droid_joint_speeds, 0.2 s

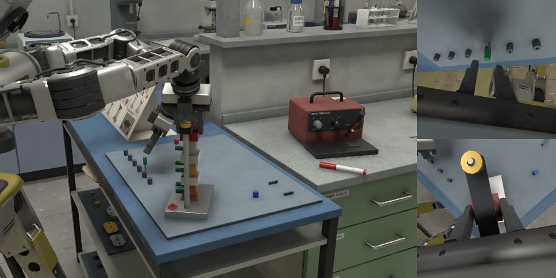R joints 101 10 -92 71 -70 74 -28, 503 63 222, 2 38 -92, 100 -5 0, 44. L joints 100 50 -117 97 -65 93 41, 358 264 89, -50 0 -87, 0 -100 0, 27. Torso joints 432. Base. Camera 627 -1059 607, -6 94 -34, 100 7 0

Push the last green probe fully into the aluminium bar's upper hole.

[0.00, 0.00, 0.00, 0.00, 0.00, 0.00, 0.00, 0.68, -0.16, 0.03, -0.05, 0.08, -0.13, -0.18, 0.01, 0.75, 0.000, 0.000, 0.000, 0.00]
